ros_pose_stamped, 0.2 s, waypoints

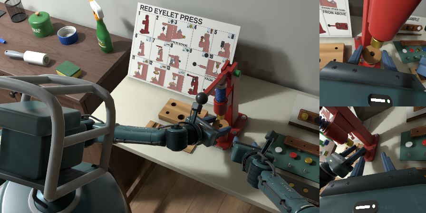R 575 -86 911, 64 59 -50, 48 -81 -34, 48. L 614 32 884, 88 -12 -45, -13 -99 0, 55. Base. Camera -99 -454 1877, 48 51 -72, 65 -75 -10
right_pose: {position: {x: 0.5754, y: -0.0861, z: 0.9115}, orientation: {x: -0.853, y: -0.150, z: -0.420, w: 0.272}}
right_gripper: {position: 0.0480}
left_pose: {position: {x: 0.6139, y: 0.0316, z: 0.8839}, orientation: {x: 0.850, y: -0.056, z: 0.523, w: 0.037}}
left_gripper: {position: 0.0550}
base: {forward: 0.0000, left: 0.0000, turn_left: 0.000}

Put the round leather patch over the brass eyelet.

right_pose: {position: {x: 0.5756, y: -0.0861, z: 0.9112}, orientation: {x: -0.854, y: -0.142, z: -0.419, w: 0.275}}
left_pose: {position: {x: 0.6143, y: 0.0312, z: 0.8800}, orientation: {x: 0.877, y: -0.059, z: 0.476, w: 0.033}}
left_gripper: {position: 0.0514}
base: {forward: 0.0001, left: 0.0000, turn_left: 0.000}
